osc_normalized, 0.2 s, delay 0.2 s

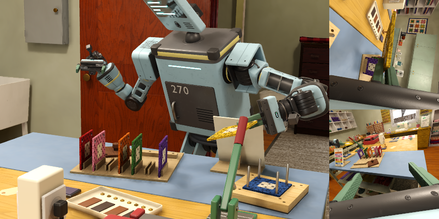R 257 -479 261, 77 62 -17, 63 -78 1, 110. L 590 514 212, 68 -66 -32, 11 -34 93, 6. Base. Camera 1864 1159 548, -79 -58 -20, -60 80 2

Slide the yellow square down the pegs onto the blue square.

[0.000, 0.000, 0.000, 0.000, 0.000, 0.000, -1.00, -0.139, 0.174, -0.185, -0.184, -0.074, 0.042, 0.99, 0.000, 0.000, 0.000]
